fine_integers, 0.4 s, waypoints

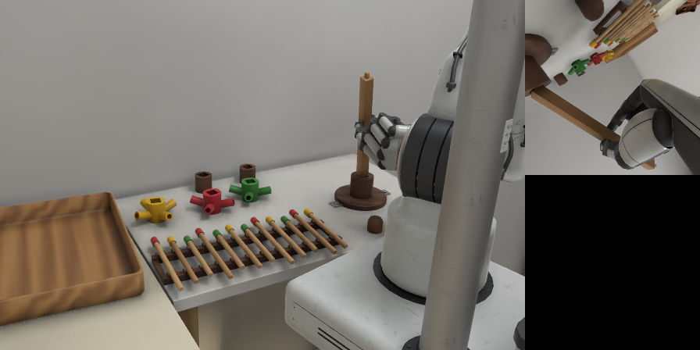R 446 -302 212, 96 -16 25, 22 95 -24, 4, tips 22 49 176, 22 85 178, 10 64 89, -14 60 80, -31 60 73. Base. Camera -327 658 617, 70 -59 -40, -64 -77 2
44641,-30159,21175,-535,13280,-3502,449,2157,4893,17591,2230,8536,17757,966,6409,8937,-1405,6003,7956,-3123,5956,7253,0,0,0

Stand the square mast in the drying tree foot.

47227,-34186,21165,1526,15509,-1553,0,2423,6693,17089,2518,6717,17152,960,6409,8925,-1422,6034,7913,-3071,5953,7257,-10,0,0
